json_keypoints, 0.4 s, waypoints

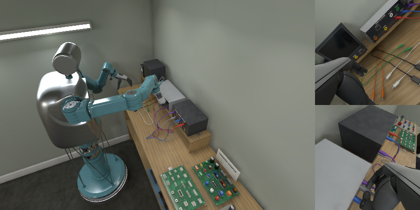R 621 -109 977, 31 40 -86, -1 -91 -42, 0, tips 16 36 105, 19 56 108, 7 45 63. L 413 240 987, 0 0 -100, -100 0 0, 96, tips 15 12 123, 21 -106 124, 4 -106 125. Base. Camera 220 -1002 1743, 29 73 -62, 92 -40 -4
{"right": {"points": [583.8, -156.7, 1080.4, 621.3, -100.1, 981.0, 621.2, -118.3, 972.6], "thumb": [16.2, 36.2, 105.4], "index": [18.7, 56.0, 107.9], "middle": [6.7, 45.3, 63.0]}, "left": {"points": [413.1, 239.8, 1106.8, 355.4, 239.8, 986.7, 471.4, 239.8, 986.9], "thumb": [15.1, 12.0, 123.1], "index": [21.2, -105.7, 124.2], "middle": [4.1, -106.2, 125.3]}, "base": [0.0, 0.0, 0.000]}

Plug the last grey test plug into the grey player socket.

{"right": {"points": [590.8, -157.2, 1081.5, 628.9, -100.4, 982.4, 628.8, -118.6, 974.0], "thumb": [20.0, 54.5, 94.2], "index": [22.7, 36.9, 94.8], "middle": [6.7, 45.4, 63.0]}, "left": {"points": [415.4, 239.8, 1106.2, 362.5, 239.8, 986.2, 468.2, 239.8, 986.2], "index": [17.2, -105.7, 124.2], "middle": [4.1, -59.1, 110.3]}, "base": [0.2, 0.0, 0.000]}
